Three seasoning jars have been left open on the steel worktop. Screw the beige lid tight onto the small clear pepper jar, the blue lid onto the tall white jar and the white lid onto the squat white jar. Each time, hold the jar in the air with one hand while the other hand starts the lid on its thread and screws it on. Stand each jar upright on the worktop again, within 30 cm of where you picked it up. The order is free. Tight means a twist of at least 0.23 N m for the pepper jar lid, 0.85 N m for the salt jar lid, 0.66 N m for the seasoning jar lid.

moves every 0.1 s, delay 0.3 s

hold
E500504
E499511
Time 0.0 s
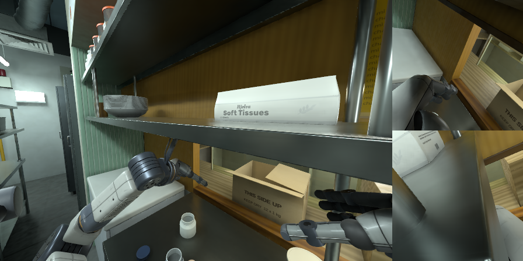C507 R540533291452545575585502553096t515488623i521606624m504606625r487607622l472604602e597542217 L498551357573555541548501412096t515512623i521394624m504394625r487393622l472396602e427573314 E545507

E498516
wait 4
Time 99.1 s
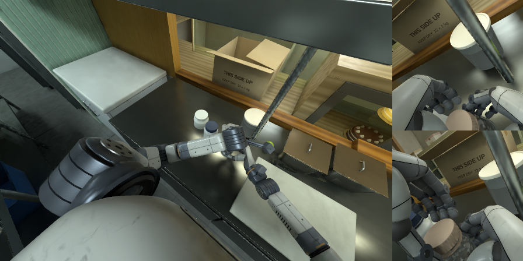C555 R536636322421535550552494585045t515517624i520576626m504578625r487578622l472572609e579598217 L538623323499600502467502406062t515492624i521415625m504414625r487414621l473412609e467603297 E537554

Lt499496500i500505500m500505500r500505500l500505500
Lt499496500i500505500m500505500r500505500l500505500
Lt500496500i500505500m500505500r500505500l500505500
Lt500501500i500505500m500505500r500505500l500505500
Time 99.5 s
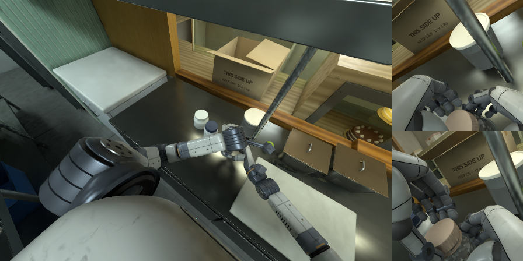C555 R536636322421535550552494585045t515517624i520576626m504578625r487578622l472572609e579598217 L538623323499600502467502406053t516487624i521420625m504420626r487420621l473418609e467603297 E537554

Li500505500m500505500r500504500l500505500
Li500505500m500506500r500504500l500505500
Li500505500m500506500r500504500l500505500
Li500502500m500501500r500504500l500505500
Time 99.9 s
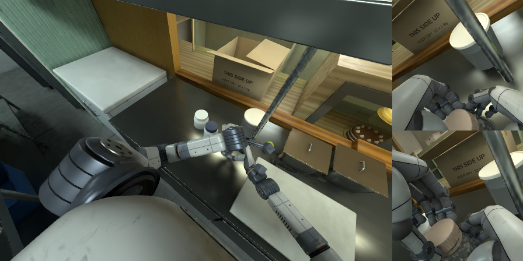C554 R536636322421535550552494585045t515517624i520576626m504578625r487578622l472572609e579598217 L538624323499600502467502406045t515486625i521427625m504426626r487426621l473425609e467603297 E537554

Lt501484498i500505499m500503499r500505500
Lt502469493i499512496m500506497
Lt503458487i499519494m501511496
L500500500500501500500t502468491i499517495m501510496
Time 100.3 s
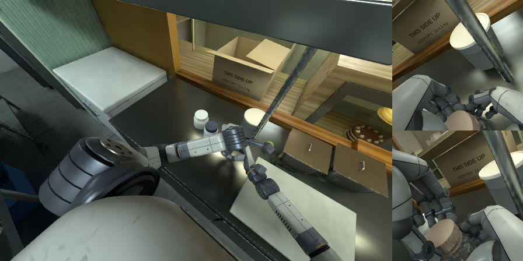C554 R536636322421535550552494585045t514517624i520576626m504578625r487578622l472572609e579599217 L538623323499600502467502406043t515488625i521430625m504429626r487431621l472431609e467603297 E537554

L500500500499513500500t501474494i500515496m501510497
L499500500499528500500t501475494
R499499500500500500500 L499501499499542500500t501470492i499517495m500511496
L499501499499552500500t502466490i499519494m500512496
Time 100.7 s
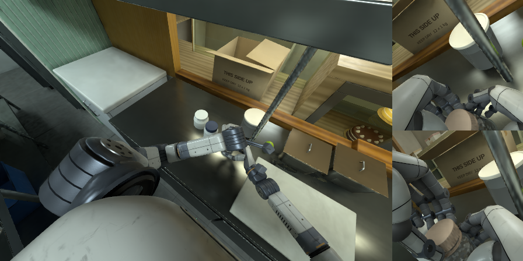C554 R536636322421535550552494585045t514517624i520576626m504578625r487578622l472572609e579598217 L538624323499600502464501407039t516483624i521430625m504429625r487434621l472432609e467603297 E537554

R500499500 L498500499499555499500t502463488i499520494
L498500500499553499500m501512496
L498501500499552499500
L498501500499551499500m501513496e501471526
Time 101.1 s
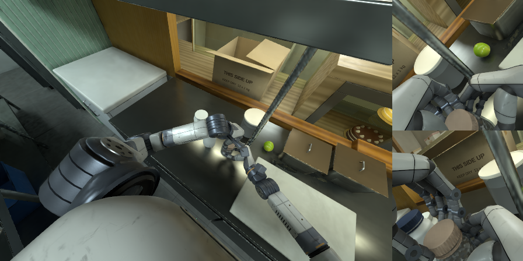C554 R536636322421535550552494585045t514517624i520576626m504578625r487578622l472572609e579599217 L538624322499600501414500449038t516483624i521430625m503429625r487434621l472432609e454597305 E537554

L498500501500544499500e508472525
L499500502500531499500
L499501502499522500500i498522493
L499501501499520500500
